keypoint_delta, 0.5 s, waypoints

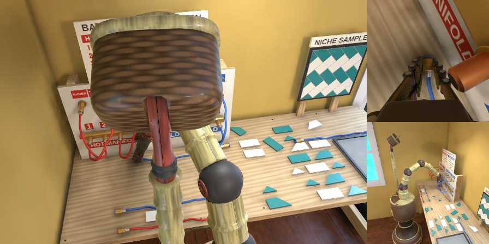R -251 1029 1029, -35 92 17, 25 -9 96, 22. Base. Camera 1057, -2 62 78, 100 3 0

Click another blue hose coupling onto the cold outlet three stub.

R511472485506498523497502483 B500500500
